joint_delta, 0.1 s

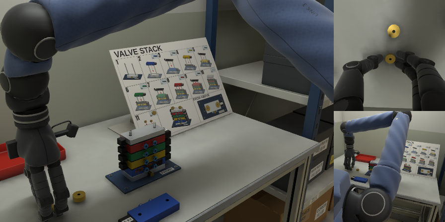R joints 126 11 -111 103 -68 31 12, 684 93 23, 0 0 -100, -99 17 0, 31, tips 0 -27 177, 15 26 178, -15 26 178. Torso joints 411. Base. Camera 152 331 427, 61 -71 -36, -76 -65 0

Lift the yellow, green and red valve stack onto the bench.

R504500502498497505498501t500499500i500501500m500500500 B500500500
